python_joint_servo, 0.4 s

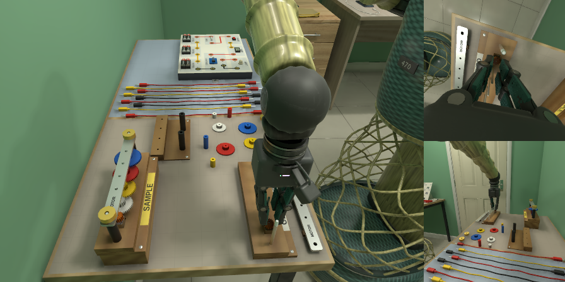R joints 107 -2 71 87 -71 -72 1, 654 288 72, 0 0 -100, 99 -13 0, 16. Torso joints 551. Camera 817 577 499, -14 -75 -65, -98 18 1
arm.servo_j([1.865, -0.038, 1.245, 1.524, -1.243, -1.259, 0.025])
arm.gripper.move(0.016)
torso.move(0.551)

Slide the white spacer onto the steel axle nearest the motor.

arm.servo_j([1.920, 0.005, 1.290, 1.546, -1.200, -1.313, 0.007])
